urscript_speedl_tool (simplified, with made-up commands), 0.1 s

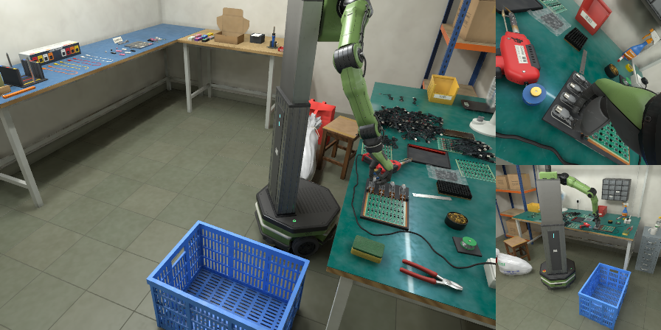R 555 788 1144, -19 98 -2, 90 17 -40, 13, tips 14 33 124, 23 60 124, 6 62 124, -10 43 56. Base. Camera 1594, 2 54 84, 100 -4 0

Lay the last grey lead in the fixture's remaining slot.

speedl(in_tool([0.006, -0.017, -0.077, 0.15, -0.34, 0.04]), a=5)
rq_move(214)
set_thumb([0.000, 0.000, 0.000])
set_index([0.000, 0.011, 0.000])
set_middle([0.000, 0.010, 0.000])
set_ring([0.000, 0.010, 0.000])
set_base([0.000, 0.000, 0.00])
